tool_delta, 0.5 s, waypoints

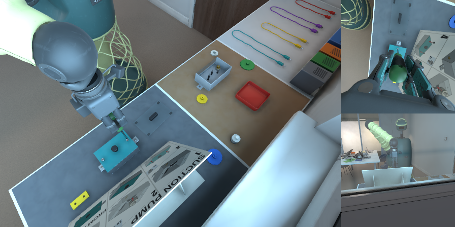R -159 417 201, 0 100 0, 65 0 -76, 31. Camera 645, -1 89 46, 100 1 0

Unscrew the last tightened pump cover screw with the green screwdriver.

R499500500500500623491
